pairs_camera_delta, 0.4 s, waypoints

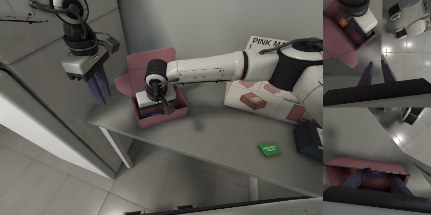R -28 34 584, -6 48 87, -95 24 -20, 88. L -198 -36 458, -5 65 76, -18 74 -64, 30. Base. Head -6 50. Camera 491, 0 -64 -77

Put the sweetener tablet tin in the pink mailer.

R: position x=+8 y=-44 z=-49 rotation rx=-0.1 ry=+0.0 rz=+0.0 | L: position x=+0 y=+0 z=+0 | base forward=+0 left=+0 turn_left=+0.0 | head pan=+0.1 tilt=+0.0
